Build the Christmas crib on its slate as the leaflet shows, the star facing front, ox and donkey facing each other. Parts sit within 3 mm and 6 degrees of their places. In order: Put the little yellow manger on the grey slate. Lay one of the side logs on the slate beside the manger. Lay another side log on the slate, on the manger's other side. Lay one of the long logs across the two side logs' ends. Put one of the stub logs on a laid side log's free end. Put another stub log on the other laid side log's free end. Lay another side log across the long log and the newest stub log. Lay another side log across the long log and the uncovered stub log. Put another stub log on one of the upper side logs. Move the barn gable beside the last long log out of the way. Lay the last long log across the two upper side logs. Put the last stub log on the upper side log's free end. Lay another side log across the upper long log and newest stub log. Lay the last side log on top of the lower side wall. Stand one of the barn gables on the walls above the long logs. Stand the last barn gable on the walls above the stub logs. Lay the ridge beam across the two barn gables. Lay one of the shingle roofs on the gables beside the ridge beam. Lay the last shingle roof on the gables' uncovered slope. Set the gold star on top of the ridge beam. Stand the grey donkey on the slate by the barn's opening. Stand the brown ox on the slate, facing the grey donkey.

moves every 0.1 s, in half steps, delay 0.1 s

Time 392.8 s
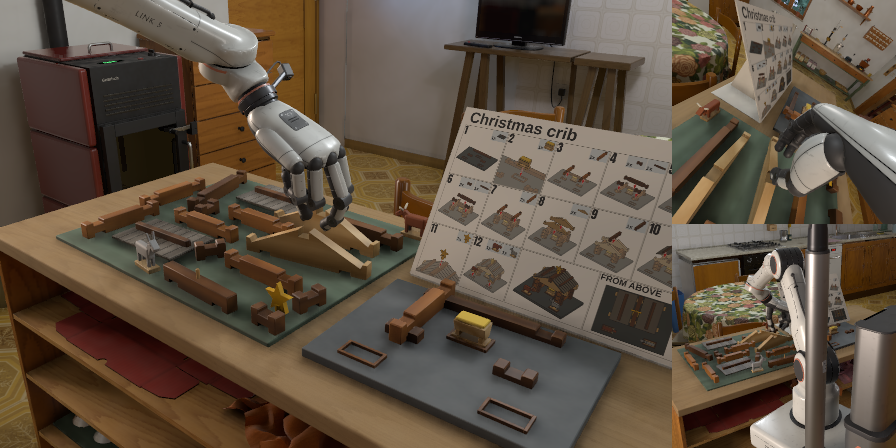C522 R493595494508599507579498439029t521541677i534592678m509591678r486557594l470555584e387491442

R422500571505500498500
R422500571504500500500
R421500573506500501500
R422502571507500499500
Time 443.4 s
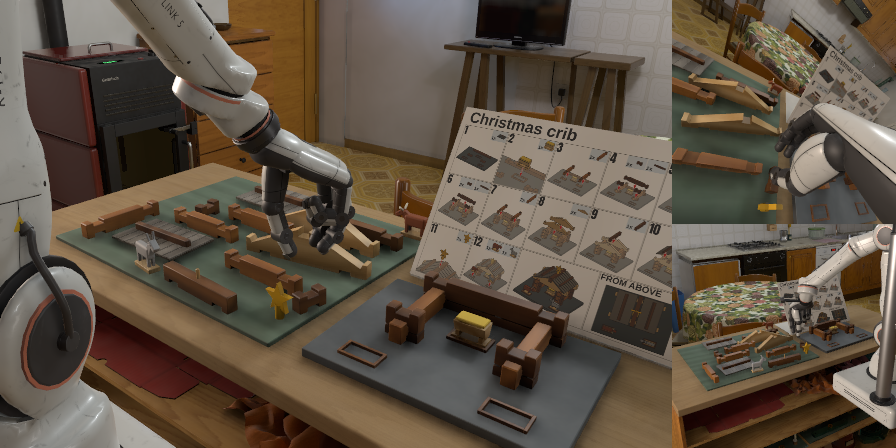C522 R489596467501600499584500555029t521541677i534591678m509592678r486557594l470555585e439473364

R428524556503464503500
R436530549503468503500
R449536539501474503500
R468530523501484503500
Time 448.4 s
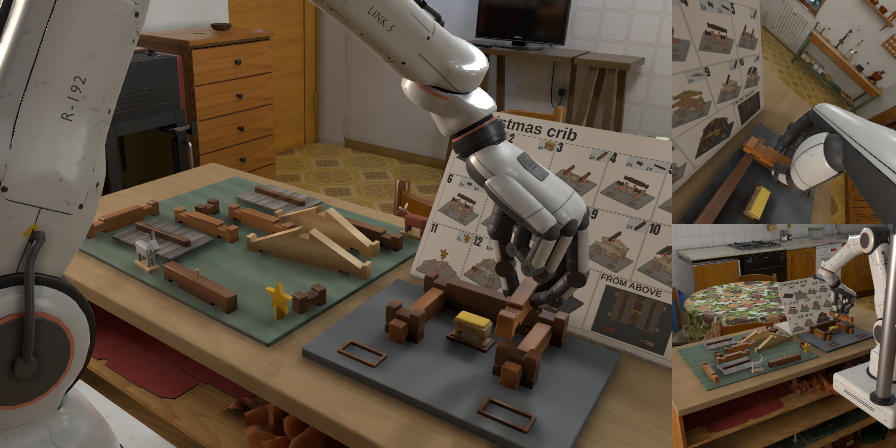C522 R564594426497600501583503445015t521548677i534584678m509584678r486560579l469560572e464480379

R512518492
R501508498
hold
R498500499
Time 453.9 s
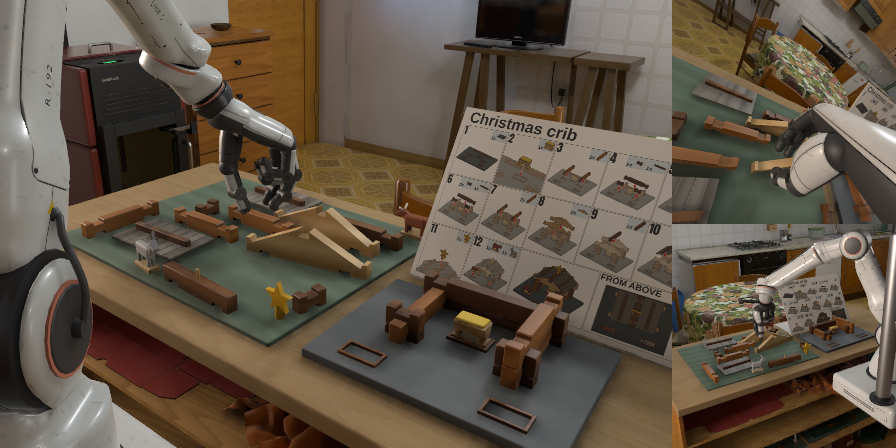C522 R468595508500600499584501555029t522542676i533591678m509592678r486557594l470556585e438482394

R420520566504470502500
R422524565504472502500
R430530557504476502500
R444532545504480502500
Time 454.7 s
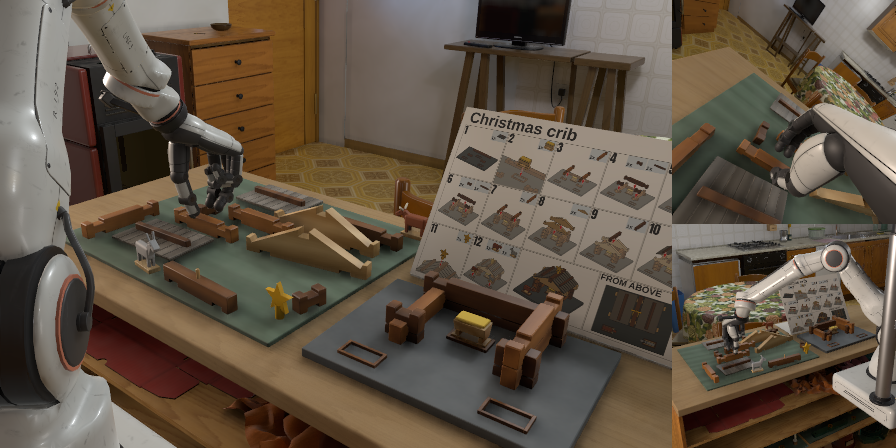C522 R442606529500600499562501579029t522542676i533591678m509592678r486557594l470556585e432492410

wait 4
R501496498
hold
hold
R502496496
hold
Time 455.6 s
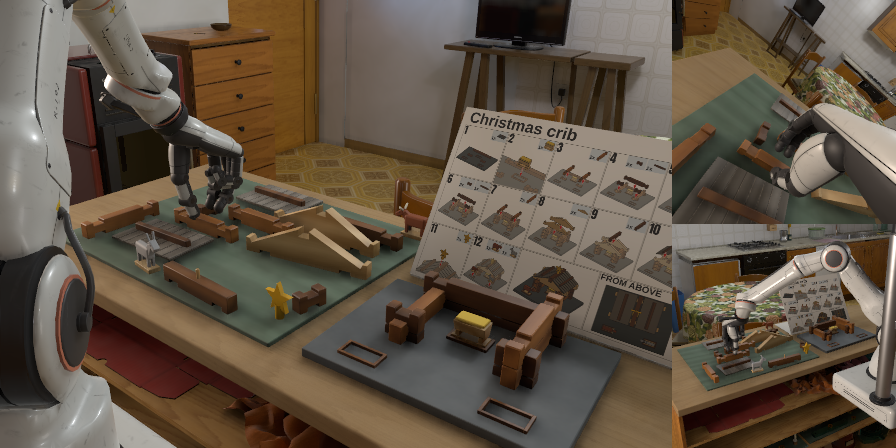C522 R442606529500600499562501579029t522542676i533591678m509592678r486557594l470556585e432492410

R501498498
hold
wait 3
R500506496
R498516495
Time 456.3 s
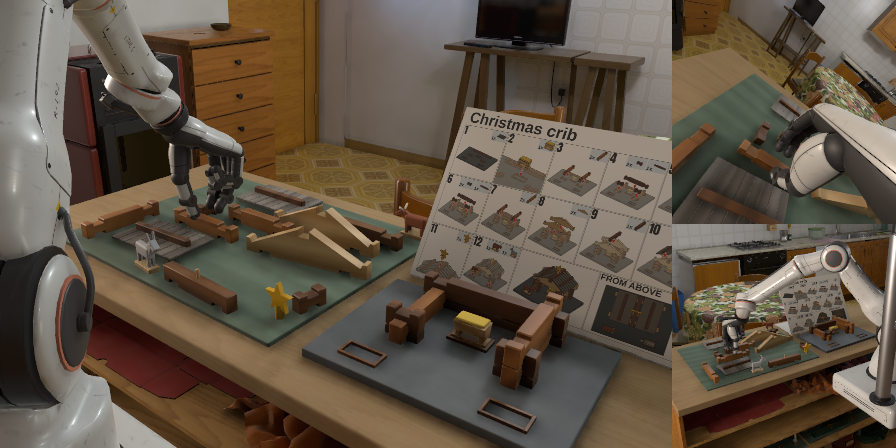C522 R442606529500600499562501579029t522542676i533591678m509592678r486557594l470556585e432492410

R500520496
R501518498t500502500i500498500m500497500
R502514496t500504500i500496500m500495500
R499508497t500504500m500495500
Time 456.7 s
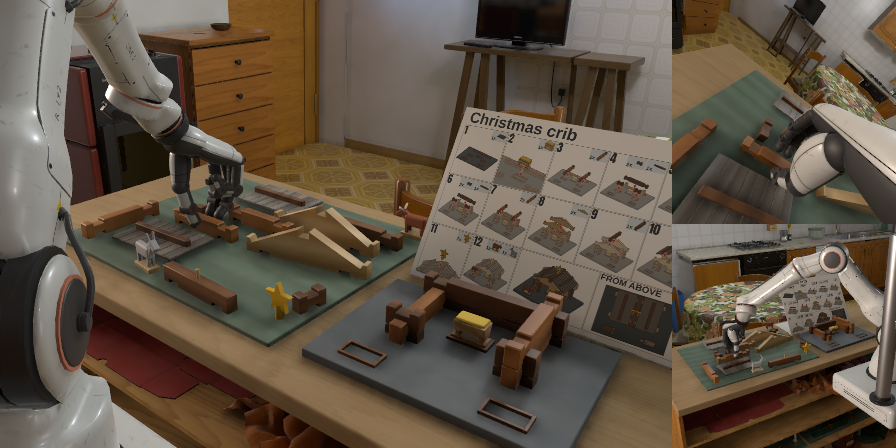C522 R442611529500600499562501579026t522543676i534590678m509590678r486557594l470556585e432493411

R499500497t500504500i500496500m500495500
Rt500503500i500496500m500495500
Rt500504500i500496500m500499500
Rt499500500i500501500m500499499
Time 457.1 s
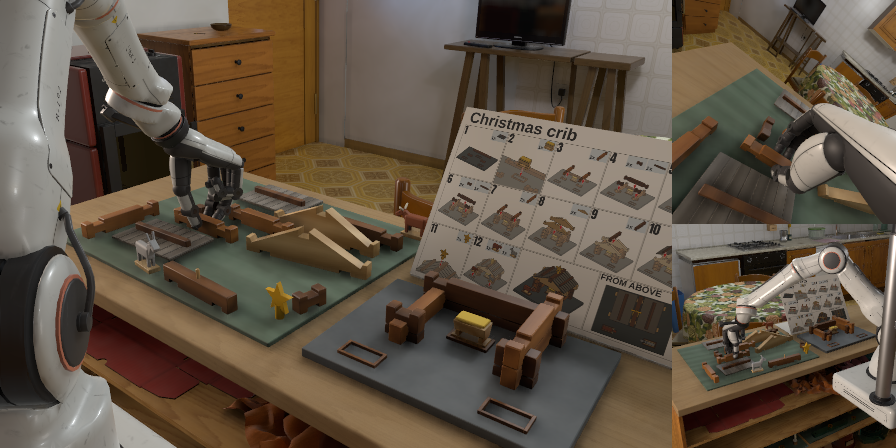C522 R442612529500600499562501579018t522546677i534585678m509585678r486557594l470556585e431493412

R501496498t500504499i500499500m500497499r500500499l500500499
R502486496t500508498i499497499m499495498r500500496l500500497
R504472495501498498500t501510497i499495499m499494498r500500496l501500496
R515452485501492498500r500500496l501501496
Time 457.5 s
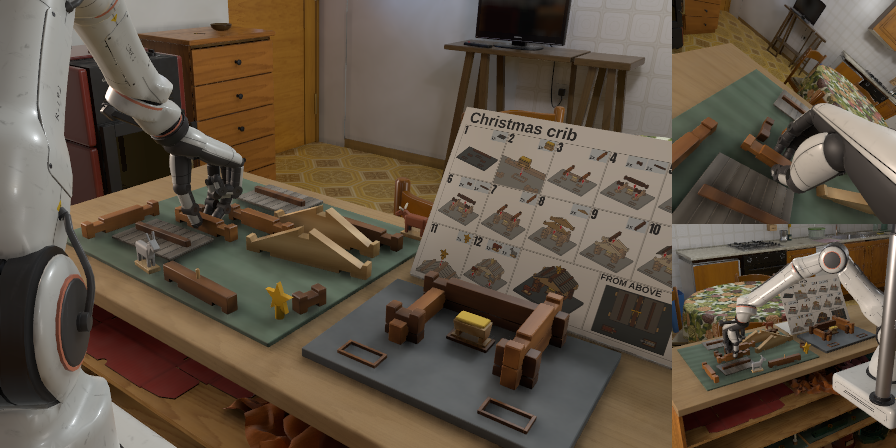C522 R442610529500600500562501579016t522547677i533585678m509584678r486557591l470556582e431493411

R530440471500486500500t501510497i500495498r500500496l501501496
R549438456499478502500r500500496l501501497
R563446444499470502500r500501496l500501497
R566458443500468500500r500501496l500501497
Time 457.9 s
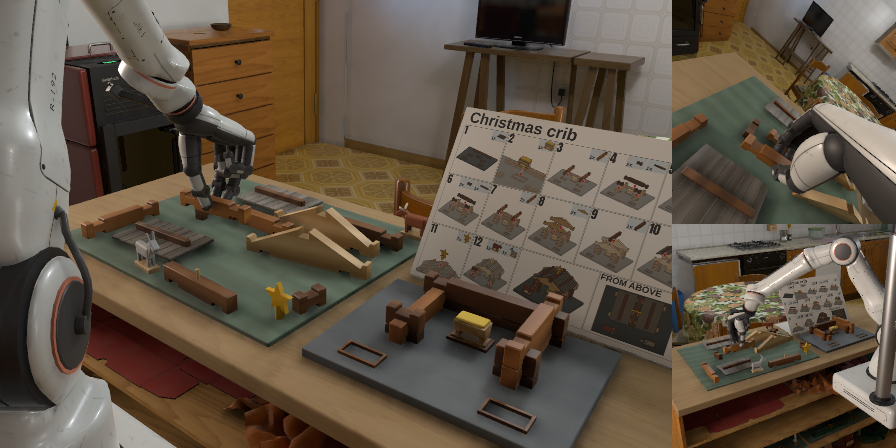C522 R449599522500600499551500586016t522548676i534585678m509584678r486557586l470557578e435486402

R560466447500472500500
R555474452497474501500m500494498r499501496l500501497
R551478457497476501500
R548484460499478502500
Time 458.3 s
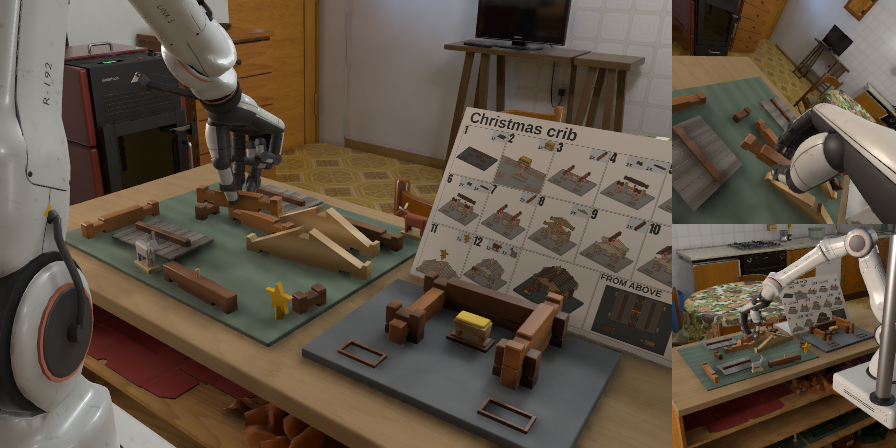C522 R462592511500600499531501595016t522547676i534585678m509584678r486558581l469559574e441479389

R546486459499478502500t500510498r500502499l500501499
R549484458500478500500
R548486455498478499500
R549488456497476501500i499496499r499502499
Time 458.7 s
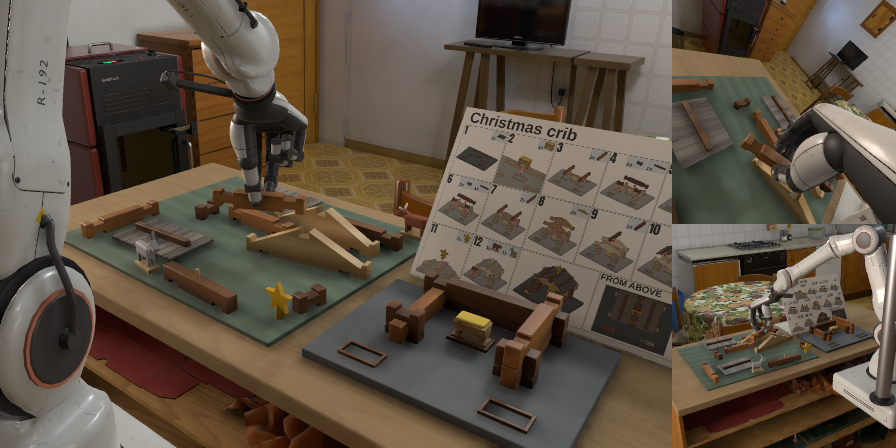C522 R472589503500600500515500599016t522547677i534585677m509584678r486560580l469560573e444477383

R554488451497474501500
R559488449499472502500
R564488442499468502500
R570490439498466499500
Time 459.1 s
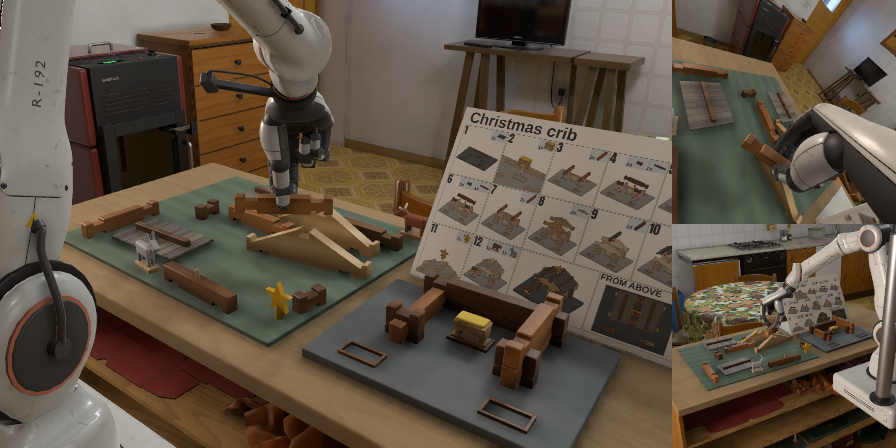C522 R483587492500600499494501600016t522547677i534585678m509584678r485561579l469560572e447476378

R573492436498466499500
R573496436497464501500
R573498436497464501500
R571500435496464500500
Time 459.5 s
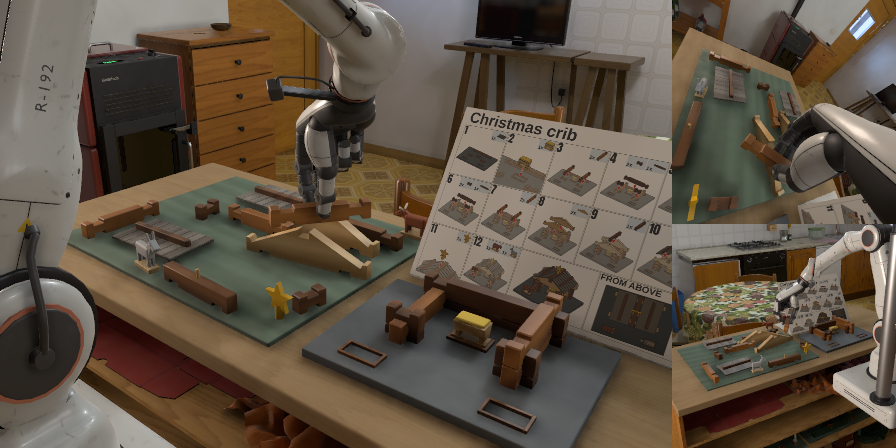C522 R496585481500600500472500596016t522547677i534585678m509584678r485561579l469560572e453477377

R572502433496464500500
R574504434495464502500
R574508434495464502500
R574512434496464500500
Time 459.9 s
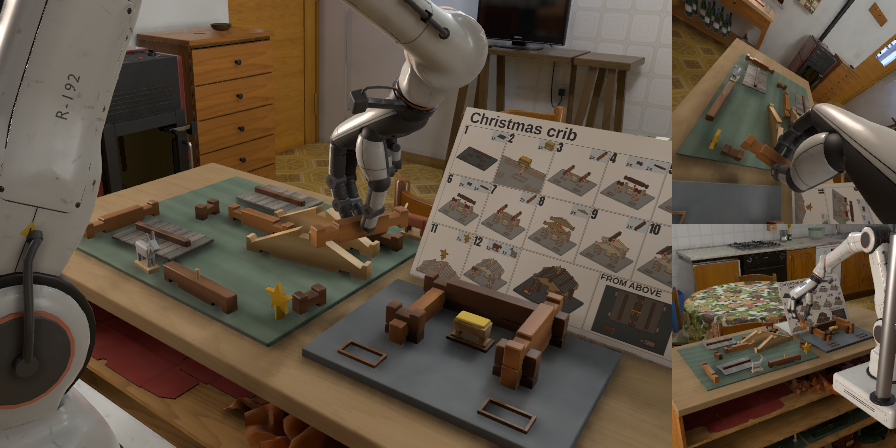C522 R514585466500600500444500583016t522547677i534585678m509584678r485561579l469560572e463480379

R571518435494466499500
R571524435494466499500
R562534442496468500500
R548542455496476500500
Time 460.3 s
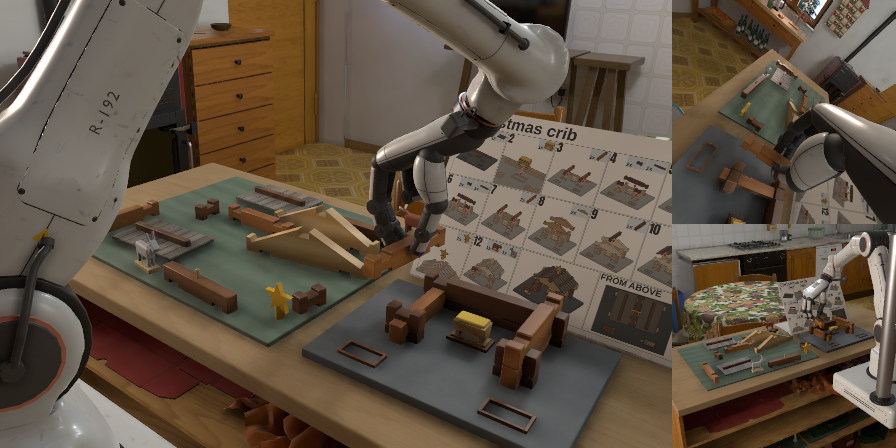C522 R527588454500600500427500568016t522547677i534585678m509584678r485561579l469560572e475486381

R527538472494486499500
R510526487
R502514494496498498500
R499506497
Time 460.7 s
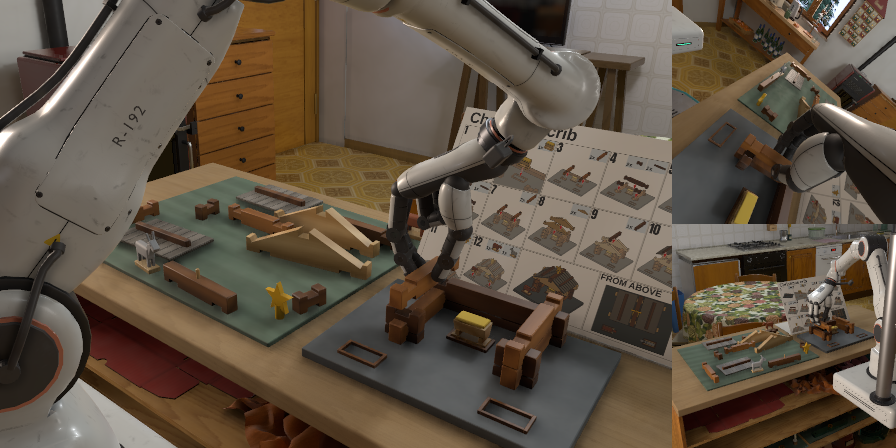C522 R534596447500600498419501559016t522547677i534585678m509584678r485561579l469560572e483491383

hold
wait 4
R498498499
hold
hold
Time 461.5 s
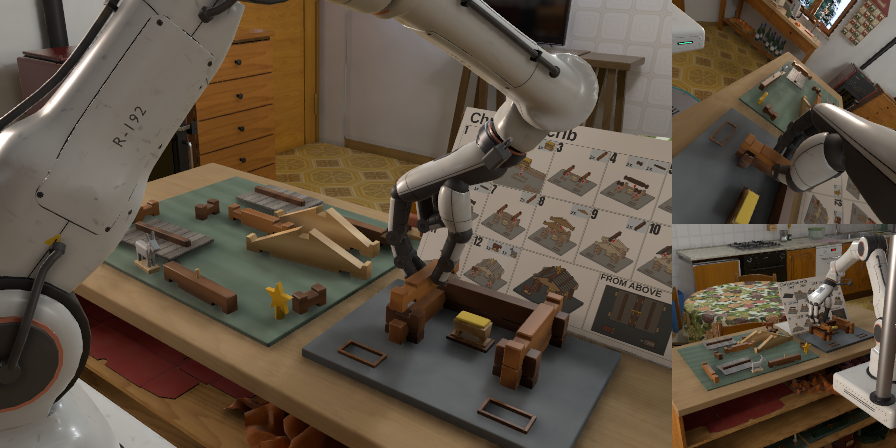C522 R534597447500600498419502559016t522547677i534585678m509584678r485561579l469560572e483491384

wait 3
R496498498503498499500
R496500500503494497500
R497504501
R498510499
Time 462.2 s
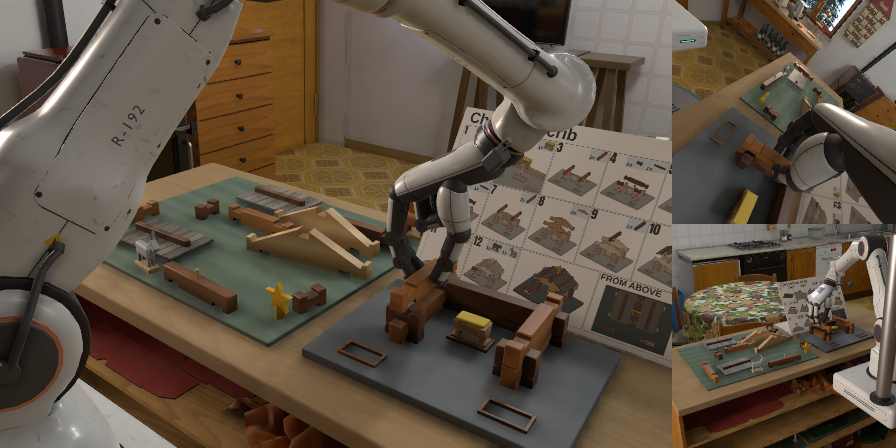C522 R533597448502600499418502557016t522547677i534585678m509584678r485561579l469560572e482491383

R499514497
R498514499
R498512499
R498512499t500508497i499497499m500496498
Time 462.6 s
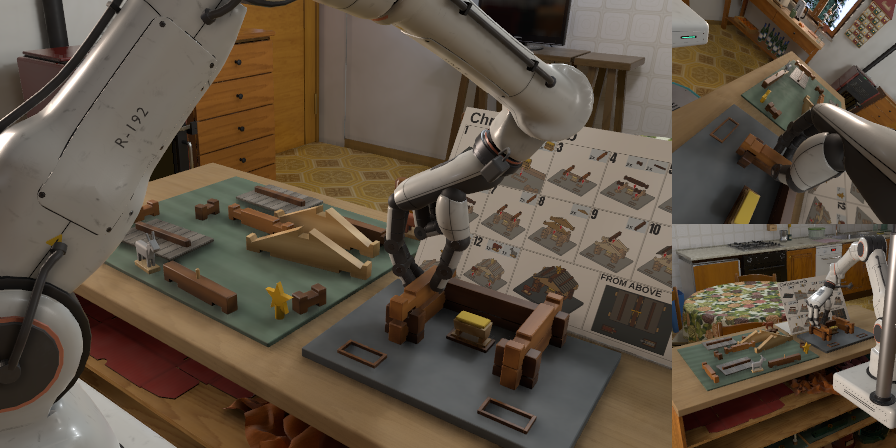C522 R533600448502600499418502557016t522547677i534585678m509584678r485561579l469560572e483492384

R501508498t500503500i500499500m500499500
R501504498t500499500i500501500m500501500
Rt500499500m500501500
Rt500498500i500502500m500502500
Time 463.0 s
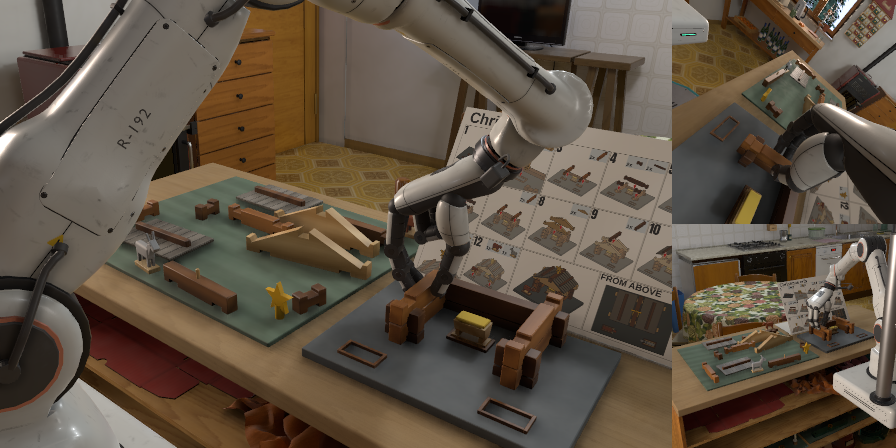C522 R534602448502600499418502557018t522546677i534586678m509585679r485561579l469560572e484492384

Rt500498500i500503500m500502500
Rt500495500i500506500m500507500r500499502l500499502
Rt500494500i500506500m500508500r500500505l500500504
Rr500499506l501498505
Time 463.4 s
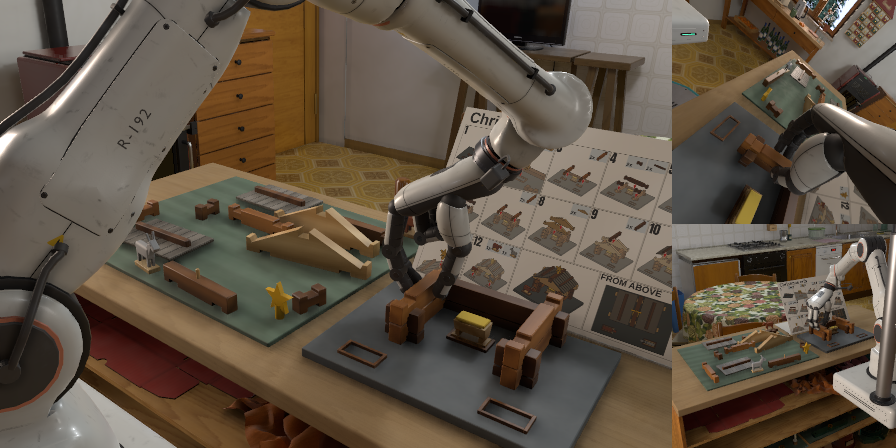C522 R534602448502600499418502557027t521542677i534591678m509590678r485560581l468559574e484492384

Rr501495506l502497508
R498496499m500500499r501496506l501497505
R498484499r500499507l501498504
R496472500500502500500t500499500i500502500m500501500l500500502
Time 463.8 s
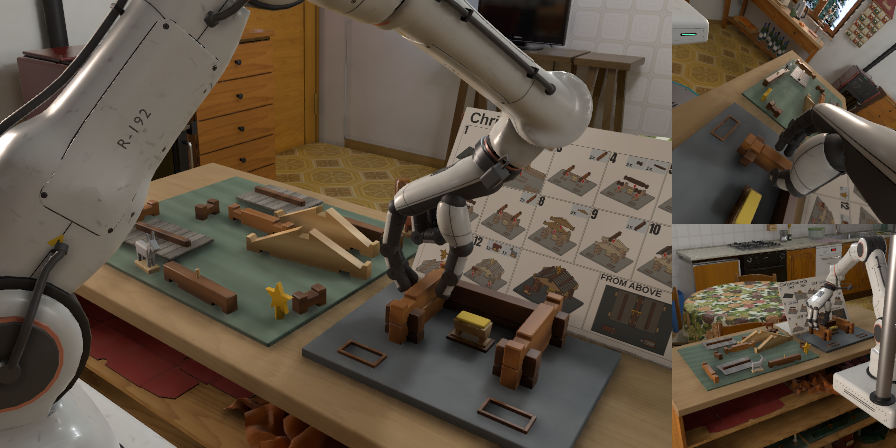C522 R534602448502600499418502557034t521539677i534593678m509594678r486556590l469556582e484492384

R486462512500506500500t500493499i500508500m500507500l500500502
R472458525500512500500t500488499i500513500m500513500l500500502
R452464547500520500500t500489500i500511500m500511500
R435474566500528500500
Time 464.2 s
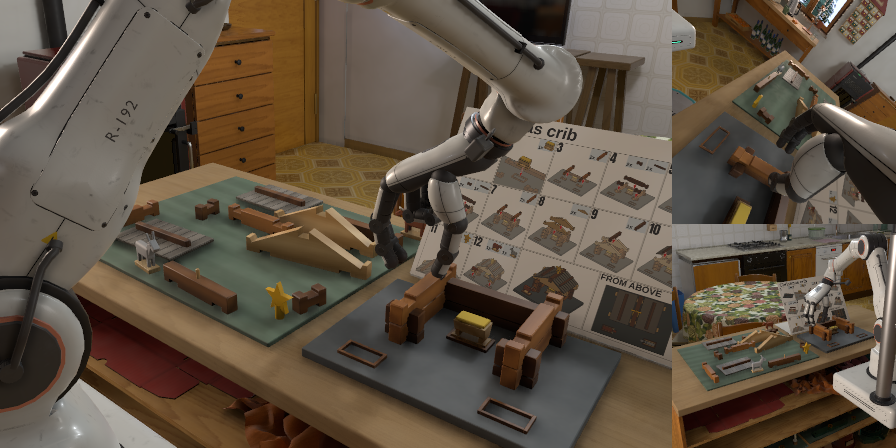C522 R530594452502600499422502562053t521530676i534604678m509604678r486557593l469556584e480489383

R426482575500532500500t500497500m500502500l501500500
R424486576502534501500
R424490576504534500500
R425492574504534500500
